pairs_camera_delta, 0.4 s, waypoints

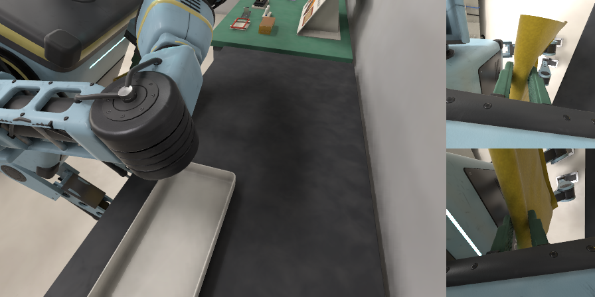R -204 -191 612, -55 41 73, 74 64 21, 24. L -148 -286 707, -55 41 73, 75 63 20, 24. Camera 444, 1 -70 -71

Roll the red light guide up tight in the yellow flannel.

R: position x=+36 y=+61 z=+40 rotation rx=-0.6 ry=+0.5 rz=-1.1 grip=-24 | L: position x=+36 y=+60 z=+40 rotation rx=-0.6 ry=+1.0 rz=-1.5 grip=-24
